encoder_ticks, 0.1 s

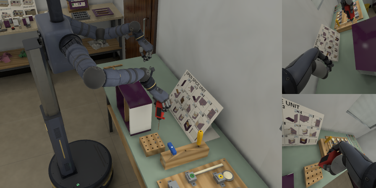R joints 30 100 -52 117 48 -60 88, 415 -541 1155, 0 0 -100, 66 -75 0, 35, tips 14 21 124, 19 71 125, 4 71 125, -13 71 121, -28 66 109. L joints 60 -1 -53 81 53 -80 -2, 534 -143 1204, -2 1 -100, -42 91 1, 0, tips 14 -42 118, 23 -44 124, 7 -47 123, -10 -42 58, -22 -41 53. Torso joints 927. Base. Camera -183 -1413 2086, 37 69 -63, 88 -47 1
2390,3188,1462,3378,2593,1370,3052,35,14,21,124,19,71,125,4,71,125,-13,71,121,-28,66,109,2733,2034,1443,2971,2646,1135,2028,0,14,-42,118,23,-44,124,7,-47,123,-10,-42,58,-22,-41,53,927,0,0,2048

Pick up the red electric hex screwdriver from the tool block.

2421,3215,1406,3379,2591,1463,2981,20,18,72,100,20,40,114,5,53,118,-12,63,120,-28,65,109,2733,2035,1443,2974,2646,1133,2029,0,19,-72,100,19,-30,115,3,-32,112,-10,-43,55,-22,-42,51,926,0,0,2048
